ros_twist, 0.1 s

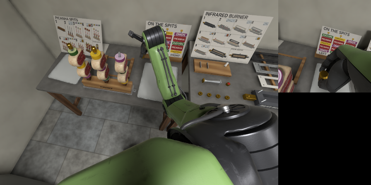R 571 -245 364, 19 25 -95, 70 -71 -5, 16, tips 15 31 124, 24 62 125, 6 63 125, -10 43 56. Base. Camera 111 -27 834, 46 -20 -87, -40 -92 0

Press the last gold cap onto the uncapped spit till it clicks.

twist: {linear: {x: 0.102, y: 0.182, z: 0.169}, angular: {x: 0.17, y: -0.38, z: 0.40}}
gripper: {position: 0.002}
thumb: {thumb_x: 0.000, thumb_y: 0.000, thumb_z: 0.000}
index: {index_x: 0.000, index_y: 0.000, index_z: 0.000}
middle: {middle_x: 0.000, middle_y: 0.000, middle_z: 0.000}
ring: {ring_x: 0.000, ring_y: 0.000, ring_z: 0.000}
cmd_vel: {linear: {x: 0.000, y: 0.000}, angular: {z: 0.00}}
